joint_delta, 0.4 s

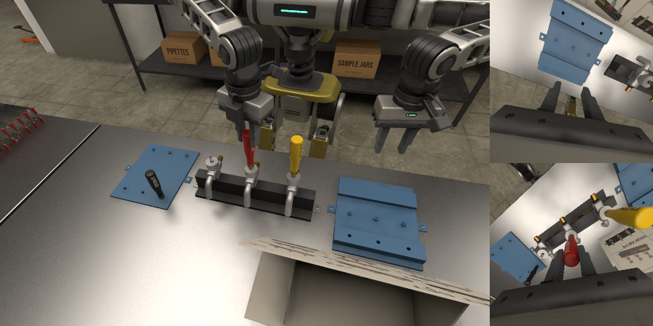R joints 117 3 -119 73 -55 75 73, 483 13 1084, 0 0 -100, 25 97 0, 26. L joints 107 72 -103 117 -84 90 -119, 378 313 1057, 1 0 -100, 29 -96 0, 40. Torso joints 478. Base. Camera 896 223 1498, -60 -33 -73, -41 91 -8

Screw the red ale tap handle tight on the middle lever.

R546470423499585458971474 L499501499500499499500500 T501
